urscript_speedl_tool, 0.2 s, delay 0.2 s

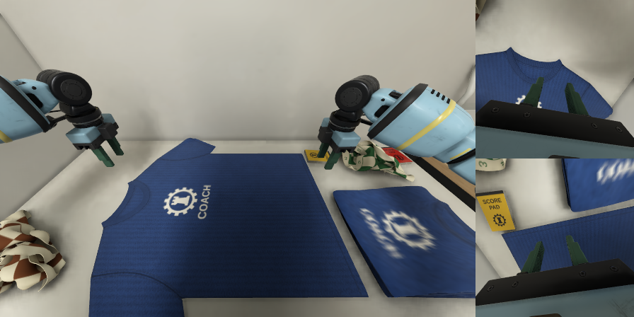R 280 342 375, 1 100 -1, 2 -1 -100, 44. L -387 328 371, 1 100 -1, -1 1 100, 43. Base. Head 0 42. Camera 1318, 0 67 74, 100 0 0

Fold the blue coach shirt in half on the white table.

speedl(in_tool([-0.020, -0.101, 0.093, 0.00, 0.00, 0.00]), a=5) # right
rq_move(152) # right
speedl(in_tool([-0.026, 0.103, 0.124, -0.02, 0.04, -0.01]), a=5) # left
rq_move(155) # left
set_base([0.000, 0.000, 0.00])
set_head([0.00, 0.00])
